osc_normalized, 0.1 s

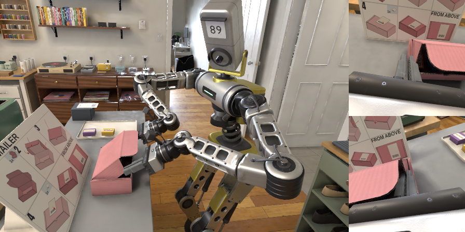R 470 -24 101, 89 -20 -40, -24 -97 -4, 2. L 494 197 117, 84 -23 -49, -31 -95 -8, 7. Base. Camera 569 800 574, -33 -86 -40, -94 34 4

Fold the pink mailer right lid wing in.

[0.000, 0.000, 0.000, 0.000, 0.000, 0.000, 1.00, 0.088, -0.014, 0.050, 0.131, 0.054, -0.152, 0.93, 0.000, 0.000, 0.000]
